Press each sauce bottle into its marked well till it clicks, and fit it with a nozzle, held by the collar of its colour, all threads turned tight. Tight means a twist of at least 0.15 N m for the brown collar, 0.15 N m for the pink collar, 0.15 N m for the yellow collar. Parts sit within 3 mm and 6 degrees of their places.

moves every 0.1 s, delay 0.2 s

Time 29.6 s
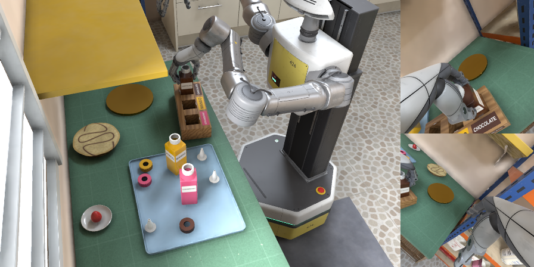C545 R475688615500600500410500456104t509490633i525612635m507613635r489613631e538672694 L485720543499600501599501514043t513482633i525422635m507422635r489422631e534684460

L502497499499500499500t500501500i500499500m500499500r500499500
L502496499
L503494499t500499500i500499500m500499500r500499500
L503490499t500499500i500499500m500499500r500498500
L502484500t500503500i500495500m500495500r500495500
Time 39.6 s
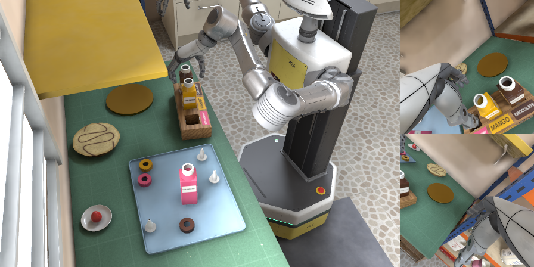C545 R474688615500600500410500456104t509490633i525612635m507613635r489613631e538672694 L489697512500600500599500514081t511497634i525400635m506400635r489400631e556671438

L503501436500501500500
L503504436
L504505436
L504507436e536512479
L503507436500501500500
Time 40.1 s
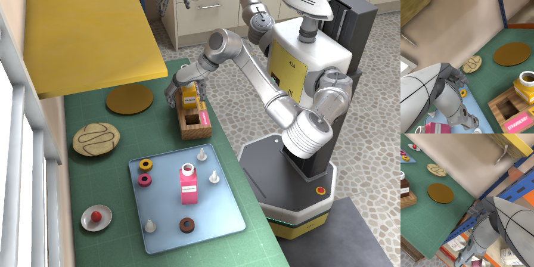C545 R474688615500600500410500456104t509490633i525612635m507613635r489613631e539672694 L489698478500600501599500512081t511498634i525401635m506400635r489400631e575680421

L503507436
L503507436
L503507436499500500500
L503508437499501500500
L503507444
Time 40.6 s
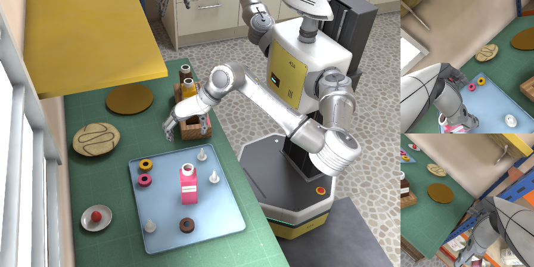C545 R474688615500600500410500456104t509490633i525612635m507613635r489613631e539673694 L490702444500600501599499511081t511498634i525401635m506400635r489400631e591685414

L503505456
L502503472e508502498
L502501488
hold
hold
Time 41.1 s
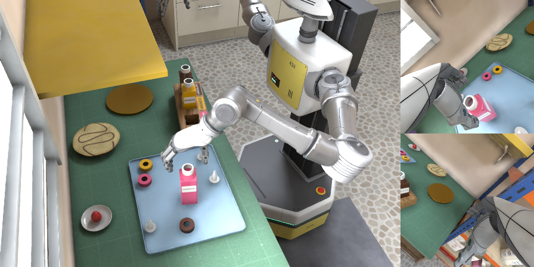C545 R474688615500600500410500456104t509490633i525612635m507613635r489613631e539672694 L490705424500600501600500510081t511498634i525401635m506400635r489400631e596688412

hold
hold
hold
L500499501
hold
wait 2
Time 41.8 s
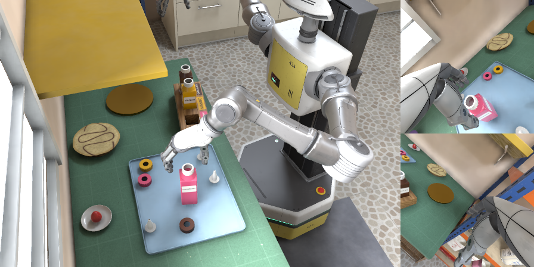C545 R474688615500600500410500456104t509490633i525612635m507613635r489613631e539672694 L490705425500600500599500510081t511498634i525401635m506400635r489400631e596688412

L502507500t501495500i500504500m500503500r500504500
L501515500t501494500i500505500m500505500r500505500
L501522499500501501500t501494500i500505500m500505500r500505500
L501525499t501494500i500505500m500505500r500505500
L502525499t501495500i500505500m500505500r500505500
L501523500t501495500i500505500m500505500r500505500
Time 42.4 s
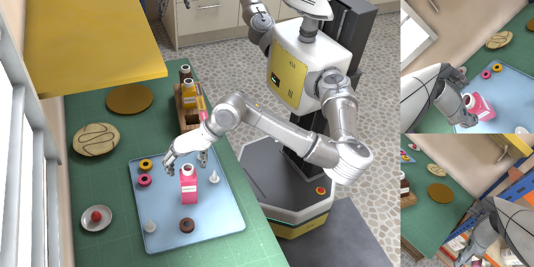C545 R474688615500600500410500456104t509490633i525612635m507613635r489613631e539672694 L490712424499600500600500509070t512492634i525406635m506405635r489405631e598691410

L501518500t501495500i500505500m500505500r500505500
L501512501i500505500m500505500r500505500
L501506501t501496500i500505500m500505500r500505500
L501501500t501496501i500505500m500505500r500505500
Li500505500m500505500r500505500
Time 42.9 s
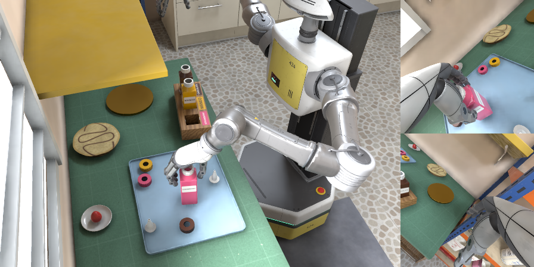C545 R474688615500600500410500456104t509490633i525612635m507613635r489613631e539672694 L490722424499600500600501509055t513484634i525414635m506413635r489413631e600695410

Lt500501500i500505500m500505500r500505500
Li500505500m500505500r500505500
Lt501492499i500503500m500502500r500505500
Lt502474495i499510498m500504498r500503500
Lt504459488i499518495m500508497r500504499
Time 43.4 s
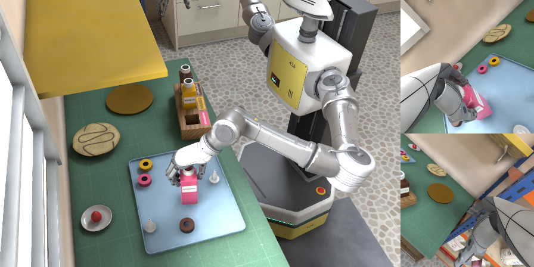C545 R474688615500600500410500456104t509490633i525612635m507613635r489613631e539672694 L490722424499600500600501509048t513484634i525420636m506420636r489420631e600695410

Lt505457486i498522494m500511497r500507498
Lt504458485i498524493m500513496
L501498501t504459486
L501493500t504459485m500513496r500506499
L501485500t504459485
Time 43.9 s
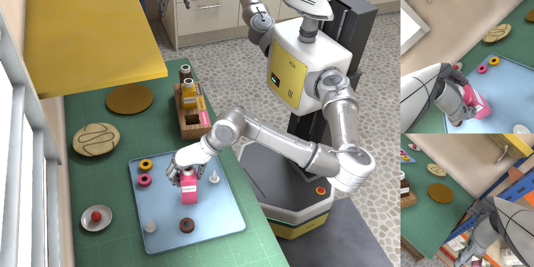C545 R474688615500600500410500456104t509490633i525612635m507613635r489613631e539672694 L490722424500600500600500509042t514479634i524420635m506420635r489420631e600695410

L501474500t504459485
L501466504t504459485i498524493
L501468518t504459485e492485504
L501474533t504459485e489485505
L502481547500499500500t504459485r500507499
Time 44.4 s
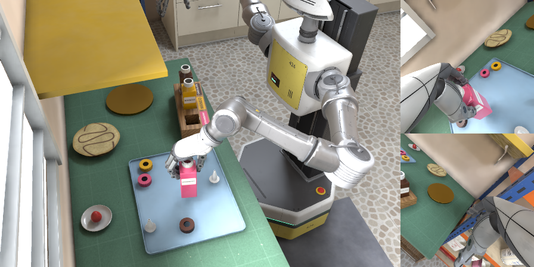C545 R474688615500600500410500456104t509490633i525612635m507613635r489613631e539672694 L490710427499600500600501509042t514479634i524420635m507420635r489420631e597690411

L502486555500498500500t504459485
L502489561t504459485
L501492563500499500500t504459485r500507498
L501493564500499499500t504459485
L501495564500499500500t503459485
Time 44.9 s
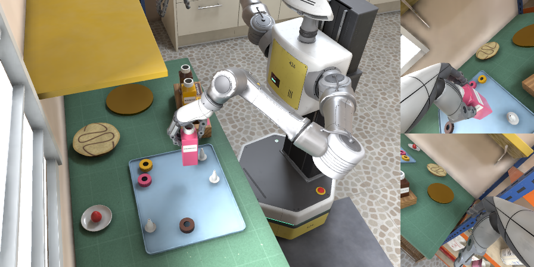C545 R474688615500600500410500456104t509490633i525612635m507613635r489613631e539673694 L491704456499600500599501512042t514479634i524420635m507420635r489420632e588685414

L502496564500499500500t503459485e466488517
L502498563t503459485e464487520
L502499559501499500500t503459485e464489522
L502501552t503459485e467492522
L502504540500499500500t503459485
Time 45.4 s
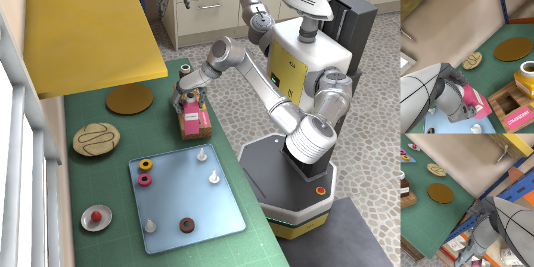C545 R474688615500600500410500456104t509490633i525612635m507613635r489613631e539672694 L492703489499600500599501514042t514479634i524420635m507420635r489420631e570679424

L502505528t503459485
L502503514t503459485
Lt503459485
Lt503459485
Lt503458485
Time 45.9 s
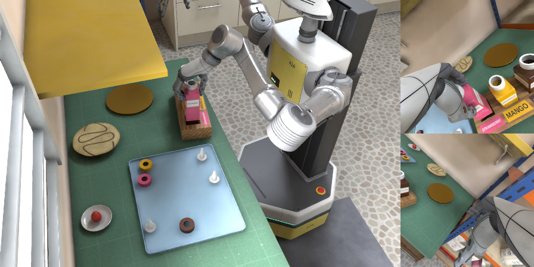C545 R474688615500600500410500456104t509490633i525612635m507613635r489613631e538673694 L492706502500600500599501515043t514479634i524420635m507420635r489420631e562678430

Lt503458485
Lt503458485
Lt503458485
L502498499t503458485
Lt503458485
Lt503458485
Lt503458485
Lt503458485
L501500500t503458485
L501503500t503458485
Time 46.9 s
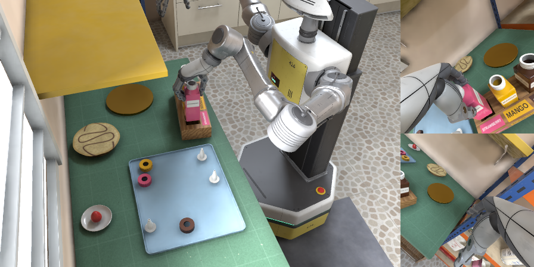C545 R474688615500600500410500456104t509490633i525612635m507613635r489613631e539673694 L492706502500600500599500515043t514480634i524420635m507420635r489420631e562678430

L502507500t503458485
L502511500t503458485
L502514500t503458485i499524493
L501517500t502458485
L501518500t502458486
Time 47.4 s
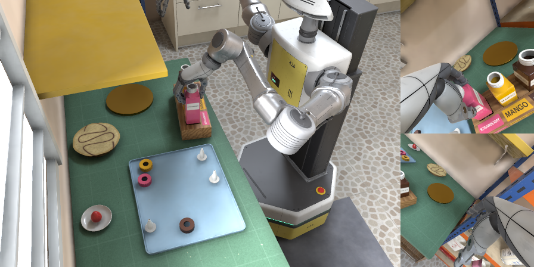C545 R474688615500600500410500456104t509490633i525612635m507613635r489613631e539673694 L492711502500600500599501515043t514480634i525420635m507420635r489420631e561681429

L502517499t502458486m499513497
L502519500t502458486r500507499
L502524500t502457485
L501522500t502457485
L502521499t505457485m500513496r500506499
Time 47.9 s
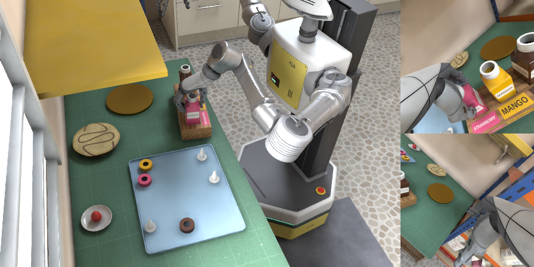C545 R475688615500600500410500456104t509490633i525612635m507613635r489613631e539672694 L492720502498600500599502515043t514480634i526421635m506420635r489420631e561687428

Lt505458485
Lt505458486r500506499
Lt505458486
L502514500t502477496i499512498m500507499r500503500
L501503500501500498500t500499500i500500501m500500501r500500501
L501497500t500501500i500499500m500499500r500499500
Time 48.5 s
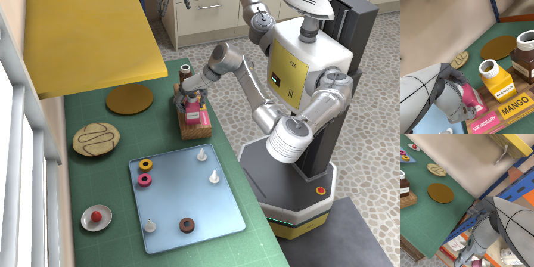C545 R475688615500600500410500456104t509490633i525612635m507613635r489613631e538673694 L492720502498600499599502515043t514480633i525420635m507420635r489419631e561688428

L502497500
L503494500t500499500i500499500m500499500r500499500
L503491500t500499500i500499500m500499500r500498500
L502484500t499504500i500495500m500495500r500495500
L501476500t499507500i500492500m500492500r500493500e502483503
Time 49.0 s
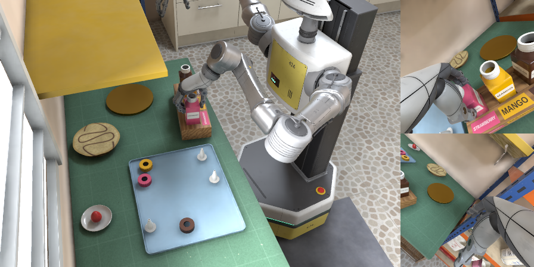C545 R474688615500600500410500456104t509490633i525612635m507613635r489613631e538673694 L492719502500600500599500515049t513483634i526418635m507418635r489418631e561686428

L501467499t499505500i499493500r500495500
L502460499t500502500i499498500m500498500
L503466492t500499500
L504485480
L507506467
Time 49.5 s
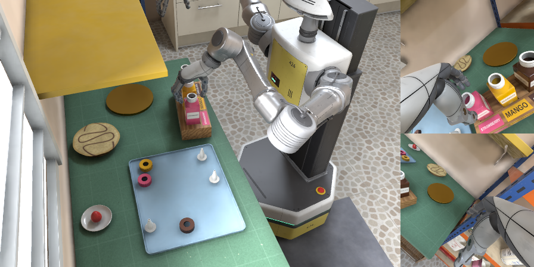C545 R474688615500600500410500456104t509490633i525612635m507613635r489613631e539672694 L492703502500600500599500515061t512488634i525411635m507410635r489411631e563676430

L509521458
L512531455
L513537454
L514539456
L513538459
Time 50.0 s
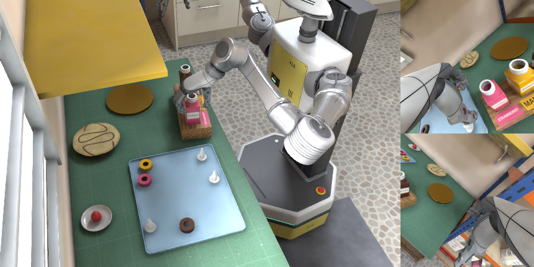C545 R474688615500600500410500456104t509490633i525612635m507613635r489613631e539672694 L496711483500600500599500515060t512487634i525411635m507411635r489411631e579686418

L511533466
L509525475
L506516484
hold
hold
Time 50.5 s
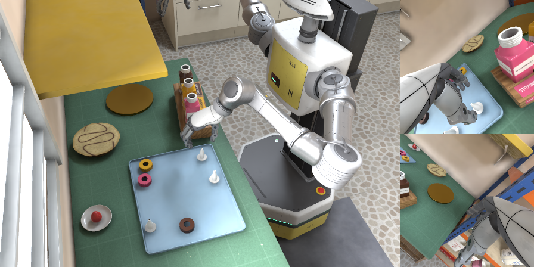C545 R474688615500600500410500456104t509490633i525612635m507613635r489613631e539672694 L501728465500600500599500515060t512487634i525411635m507411635r489411631e594696411

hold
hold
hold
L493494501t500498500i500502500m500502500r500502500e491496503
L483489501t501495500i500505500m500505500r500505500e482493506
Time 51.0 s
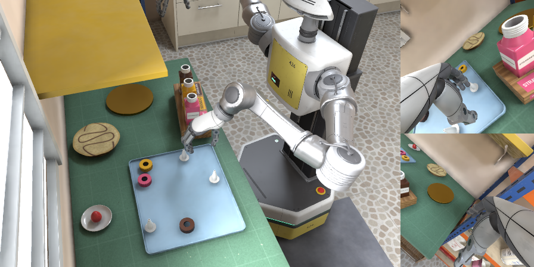C545 R474688615500600500410500456104t509490633i525612635m507613635r489613631e539672694 L501729464500600500599500515060t512487634i525411635m507411635r489411631e594696411

L476493500i500505500r500505500
L476501498499499500500t501495500i500505500m500505500r500505500
L480507497i500504500m500504500r500504500
L485507497t500497500i500502500m500501500
L492504498t501484498i500509499m500504499r500501500
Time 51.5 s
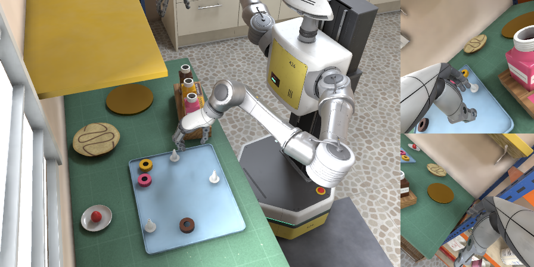C545 R474688615500600500410500456104t509490633i525612635m507613635r489613631e539672694 L491727464501600500599499516048t513481634i525417635m507417635r489417631e584696414

Lt500499500i500501500m500501500
Lt500492499i500505499m500504499
Lt499507501i500496500m500499500
L499499499m500499501
L488494499
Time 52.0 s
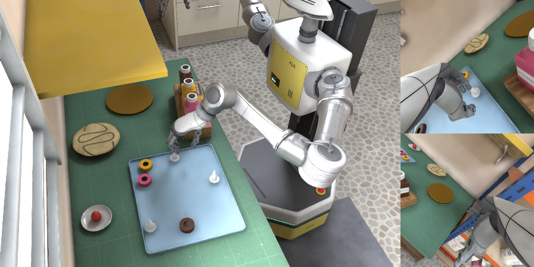C545 R474688615500600500410500456104t509490633i525612635m507613635r489613631e539672694 L487729463500600499599500516035t515473633i525423635m507421634r489419631e583697414

L477489499501500501500
L477496499
L483506498
L492508498
hold
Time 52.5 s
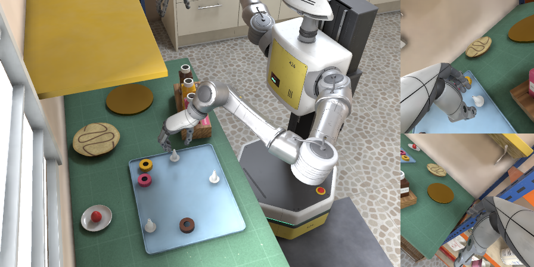C545 R474688615500600500410500456104t509490633i525612635m507613635r489613631e539672694 L479728463500600500599500516043t514479634i525419635m507419636r489419631e576697417

hold
hold
L501504500500501500500t500499500m500503499r500502500
L501509500t501495500i500504500m500506499r500505500
L502514500499500500500m500505500r500505500
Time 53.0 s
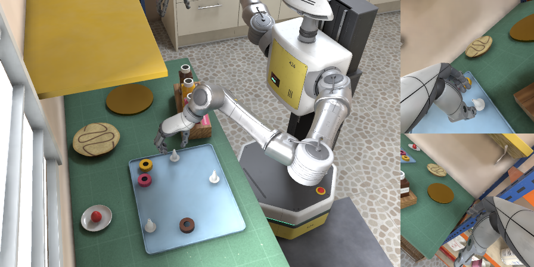C545 R474688615500600500410500456104t509490633i525612635m507613635r489613631e539672694 L477729463500600500599500516043t514479634i525419635m507419636r489419631e576698417

L502517500m500504500r500505500
L501517500t500497500i500503500m500504500r500505500
L501516500t500497500i500503500m500505500r500505500
L501512500t500497500i500503500m500505500r500505500
L502507500t501497500i500503500m500505500r500505500
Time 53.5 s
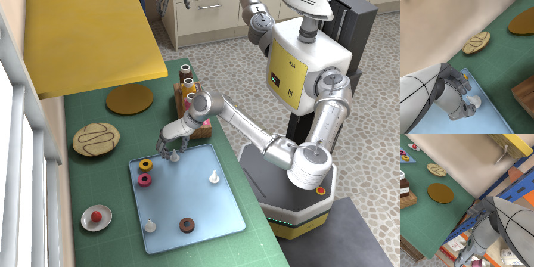C545 R474688615500600500410500456104t509490633i525612635m507613635r489613631e539672694 L477737463500600499599500515031t515473634i525424635m507427635r489427631e576703417

L501503499t501497500i500503500m500505500r500505500
L501501499t501497500i500503500m500505500r500505500
Lt501496500i500503500m500505500r500505500
Li500503500m500505500r500505500
Lt501497500i500503500m500505500r500506500
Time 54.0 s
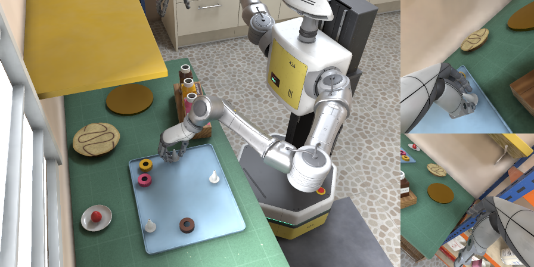C545 R474688615500600500410500456104t509490633i525612635m507613635r489613631e539672694 L477741463500600499599500515020t515469634i525429635m507435635r489435632e576705417

Lt501497500i500503500m500505500r500506500
Lt500501501i500503501m499500500r500506500
Lt500501500i500503500m500499499
Li500505500
Li500505500
